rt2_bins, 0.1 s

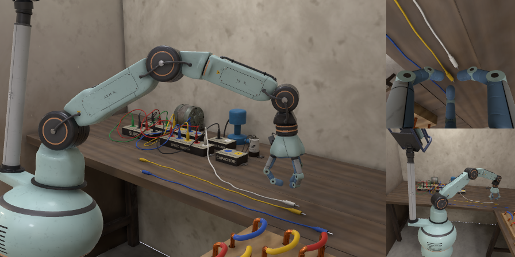R 305 -582 67, -1 -10 -99, 49 -87 8, 28, tips 0 -22 133, 19 11 133, -19 11 133. Base. Camera -757 -1166 560, 72 64 -26, 66 -75 -1

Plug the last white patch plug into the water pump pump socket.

0 129 129 122 128 128 130 205 128 128 128 128 128 128 128 128 128 128 128 128
